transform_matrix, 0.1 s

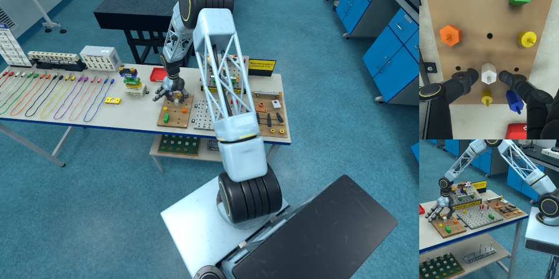R 779 -111 50, 4 4 -100, 64 77 6, 33, tips 0 -30 175, 30 124 157, 0 27 178, -30 124 157. Camera -2 165 875, 44 -29 -85, -55 -83 0
matrix: -0.771 0.636 0.037 0.779 0.637 0.770 0.043 -0.111 -0.001 0.057 -0.998 0.050; gripper: 0.033; thumb: 0.000 -0.030 0.175; index: 0.030 0.124 0.157; middle: 0.000 0.027 0.178; ring: -0.030 0.124 0.157

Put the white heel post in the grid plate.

matrix: -0.771 0.635 0.038 0.779 0.636 0.770 0.043 -0.111 -0.002 0.057 -0.998 0.048; gripper: 0.025; thumb: 0.000 -0.026 0.175; index: 0.030 0.125 0.157; middle: 0.000 0.022 0.178
